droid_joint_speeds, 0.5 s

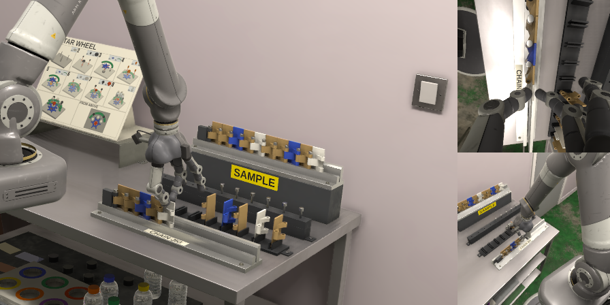R joints 4 26 5 129 -6 19 -17, 506 15 107, 14 4 -99, 96 22 15, 5, tips 0 -15 176, 30 94 176, 0 13 178, -30 95 176. Torso joints 864. Base. Camera -623 -1369 775, 66 69 -29, 74 -67 8

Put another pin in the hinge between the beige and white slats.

[0.17, 0.06, 0.22, -0.36, -0.20, 0.42, -0.60, 0.84, 0.000, -0.014, 0.000, 0.000, 0.048, -0.033, 0.000, 0.013, 0.000, 0.000, 0.048, -0.032, 0.000, 0.000, 0.000, 0.000]
